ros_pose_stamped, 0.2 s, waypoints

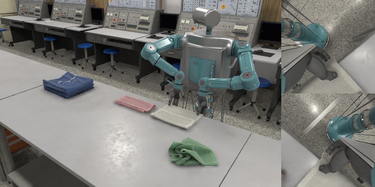R 375 -101 790, 72 -1 -69, -69 1 -72, 52, tips 15 13 125, 21 80 125, 4 80 126. L 380 119 789, 72 -1 -69, 69 0 72, 53, tips 15 -12 125, 21 -80 126, 4 -80 125. Base. Camera 1721 642 1598, -72 -55 -42, -60 80 0
right_pose: {position: {x: 0.3749, y: -0.1014, z: 0.7899}, orientation: {x: -0.646, y: 0.654, z: -0.281, w: 0.277}}
right_gripper: {position: 0.0520}
right_thumb: {thumb_x: 0.0150, thumb_y: 0.0132, thumb_z: 0.1250}
right_index: {index_x: 0.0211, index_y: 0.0804, index_z: 0.1253}
right_middle: {middle_x: 0.0042, middle_y: 0.0799, middle_z: 0.1255}
left_pose: {position: {x: 0.3800, y: 0.1190, z: 0.7888}, orientation: {x: 0.653, y: 0.647, z: 0.276, w: 0.281}}
left_gripper: {position: 0.0528}
left_thumb: {thumb_x: 0.0152, thumb_y: -0.0125, thumb_z: 0.1245}
left_index: {index_x: 0.0212, index_y: -0.0804, index_z: 0.1255}
left_middle: {middle_x: 0.0039, middle_y: -0.0801, middle_z: 0.1252}
base: {forward: 0.0000, left: 0.0000, turn_left: 0.000}

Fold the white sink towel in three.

right_pose: {position: {x: 0.3749, y: -0.1019, z: 0.7890}, orientation: {x: -0.647, y: 0.655, z: -0.279, w: 0.274}}
right_gripper: {position: 0.0475}
right_thumb: {thumb_x: 0.0159, thumb_y: 0.0177, thumb_z: 0.1248}
right_index: {index_x: 0.0211, index_y: 0.0795, index_z: 0.1255}
right_middle: {middle_x: 0.0042, middle_y: 0.0798, middle_z: 0.1256}
left_pose: {position: {x: 0.3791, y: 0.1195, z: 0.7898}, orientation: {x: 0.654, y: 0.648, z: 0.274, w: 0.279}}
left_gripper: {position: 0.0360}
left_thumb: {thumb_x: 0.0151, thumb_y: -0.0191, thumb_z: 0.1243}
left_index: {index_x: 0.0212, index_y: -0.0799, index_z: 0.1254}
left_middle: {middle_x: 0.0039, middle_y: -0.0794, middle_z: 0.1261}
base: {forward: 0.0005, left: 0.0000, turn_left: 0.000}
